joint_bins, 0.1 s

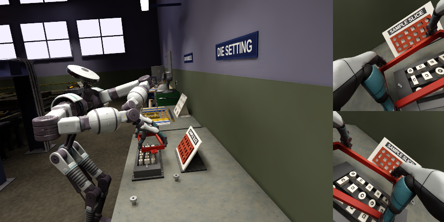R joints 121 70 -95 115 73 -53 28, 707 -294 993, 0 1 -100, 92 39 1, 119, tips 21 -28 145, 29 136 150, 5 135 152. L joints 134 17 -108 119 67 -93 126, 616 -78 993, 0 1 -100, -92 -40 0, 119, tips 21 28 145, 30 -136 150, 6 -135 152. Torso joints 431. Base. Camera 1044 -1515 1497, -18 96 -22, 98 17 -8

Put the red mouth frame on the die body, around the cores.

128 133 128 129 127 127 129 255 128 128 128 128 128 128 128 128 128 127 124 128 124 127 131 123 255 128 128 128 128 128 128 128 128 128 128 128 128 128
